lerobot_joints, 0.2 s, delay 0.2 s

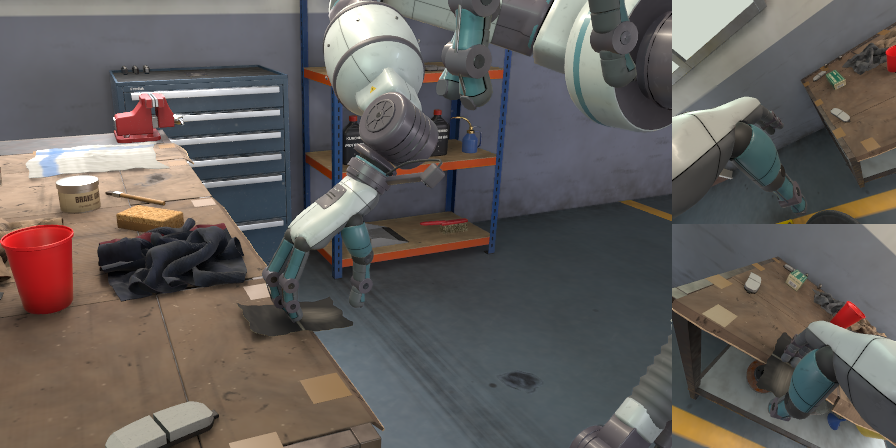R joints -30 129 43 132 45 -61 102, 633 -194 880, 0 1 -100, 99 -10 0, 72, tips 22 13 153, 30 104 154, 6 105 154. L joints 113 45 -43 120 68 -114 57, 651 187 1226, 0 0 -100, -100 0 0, 119, tips 22 14 152, 30 -130 154, 6 -130 154. Torso joints 385. Camera 985 520 1272, -43 -84 -33, -89 46 0
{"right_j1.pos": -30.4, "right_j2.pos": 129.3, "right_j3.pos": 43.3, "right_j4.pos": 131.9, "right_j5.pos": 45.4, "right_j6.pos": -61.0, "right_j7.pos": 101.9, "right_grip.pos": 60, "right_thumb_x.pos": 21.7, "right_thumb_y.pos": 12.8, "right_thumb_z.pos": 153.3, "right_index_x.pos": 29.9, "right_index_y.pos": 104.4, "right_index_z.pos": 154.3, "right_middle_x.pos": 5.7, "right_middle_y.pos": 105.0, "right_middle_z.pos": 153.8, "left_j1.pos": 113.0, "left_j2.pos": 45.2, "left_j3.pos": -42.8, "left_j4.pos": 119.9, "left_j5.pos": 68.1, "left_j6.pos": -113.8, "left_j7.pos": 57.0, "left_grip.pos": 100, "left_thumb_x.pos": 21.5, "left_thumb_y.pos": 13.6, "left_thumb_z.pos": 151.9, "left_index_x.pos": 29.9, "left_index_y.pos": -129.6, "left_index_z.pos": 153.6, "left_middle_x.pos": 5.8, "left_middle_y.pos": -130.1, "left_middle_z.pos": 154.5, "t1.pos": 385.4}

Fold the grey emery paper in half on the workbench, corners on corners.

{"right_j1.pos": -38.9, "right_j2.pos": 128.5, "right_j3.pos": 42.0, "right_j4.pos": 137.7, "right_j5.pos": 15.9, "right_j6.pos": -73.5, "right_j7.pos": 116.3, "right_grip.pos": 51, "right_thumb_x.pos": 21.8, "right_thumb_y.pos": 16.6, "right_thumb_z.pos": 153.3, "right_index_x.pos": 30.0, "right_index_y.pos": 99.5, "right_index_z.pos": 154.3, "right_middle_x.pos": 5.8, "right_middle_y.pos": 102.3, "right_middle_z.pos": 154.7, "left_j1.pos": 113.1, "left_j2.pos": 45.1, "left_j3.pos": -42.8, "left_j4.pos": 119.8, "left_j5.pos": 68.0, "left_j6.pos": -113.8, "left_j7.pos": 56.9, "left_grip.pos": 100, "left_thumb_x.pos": 21.5, "left_thumb_y.pos": 13.6, "left_thumb_z.pos": 151.9, "left_index_x.pos": 29.9, "left_index_y.pos": -129.6, "left_index_z.pos": 153.6, "left_middle_x.pos": 5.8, "left_middle_y.pos": -130.1, "left_middle_z.pos": 154.5, "t1.pos": 385.3}
